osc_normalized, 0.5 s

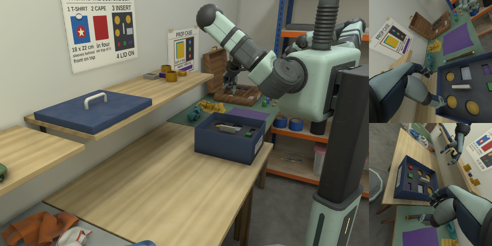R 399 -280 282, 0 0 -100, 31 95 0, 35, tips 12 15 104, 17 63 106, 3 63 105, -11 64 102. L 434 15 315, 0 0 -100, -88 48 0, 64, tips 13 -1 105, 20 -77 105, 6 -77 105, -8 -33 55. Base. Camera -429 994 693, 72 -58 -39, -63 -78 0

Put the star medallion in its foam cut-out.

[0.000, 0.000, 0.000, 0.000, 0.000, 0.000, 0.12, 0.000, 0.000, 0.000, 0.000, 0.000, 0.000, 0.000, 0.000, 0.000, 0.000, 0.000, 0.000, 0.417, 0.047, 0.359, 0.011, -0.002, 0.033, -0.59, 0.000, 0.000, 0.000, 0.000, 0.000, 0.000, 0.000, 0.000, 0.000, 0.000, 0.000, 0.000, 0.000, 0.000, 0.000]
